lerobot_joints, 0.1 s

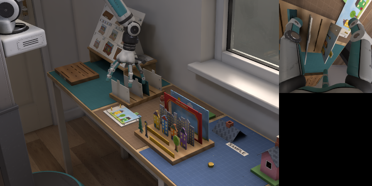R joints 32 53 97 -10 44 -164, 454 -279 116, -26 2 -96, -74 64 22, 158, tips 0 -95 143, 91 -29 144, 56 77 144, -55 77 144, -91 -29 144. Torso joints 847. Base. Camera -622 -1700 929, 57 69 -45, 75 -65 -5
{"j1.pos": 31.8, "j2.pos": 53.3, "j3.pos": 97.2, "j4.pos": -10.1, "j5.pos": 43.6, "j6.pos": -163.7, "grip.pos": 100, "thumb_x.pos": 0.0, "thumb_y.pos": -95.4, "thumb_z.pos": 143.5, "index_x.pos": 90.6, "index_y.pos": -29.4, "index_z.pos": 143.9, "middle_x.pos": 55.8, "middle_y.pos": 77.2, "middle_z.pos": 143.8, "ring_x.pos": -55.4, "ring_y.pos": 76.6, "ring_z.pos": 143.5, "little_x.pos": -90.9, "little_y.pos": -29.0, "little_z.pos": 143.6, "t1.pos": 846.8, "forward.pos": 0.0, "left.pos": 0.0, "turn_left.pos": 0.0}

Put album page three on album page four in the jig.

{"j1.pos": 31.8, "j2.pos": 56.1, "j3.pos": 96.3, "j4.pos": -10.3, "j5.pos": 41.4, "j6.pos": -163.4, "grip.pos": 100, "thumb_x.pos": 0.0, "thumb_y.pos": -92.4, "thumb_z.pos": 145.5, "index_x.pos": 87.6, "index_y.pos": -28.4, "index_z.pos": 144.9, "middle_x.pos": 54.8, "middle_y.pos": 75.2, "middle_z.pos": 144.8, "ring_x.pos": -55.5, "ring_y.pos": 76.7, "ring_z.pos": 143.5, "little_x.pos": -88.9, "little_y.pos": -29.0, "little_z.pos": 144.6, "t1.pos": 846.8, "forward.pos": 0.0, "left.pos": 0.0, "turn_left.pos": 0.0}
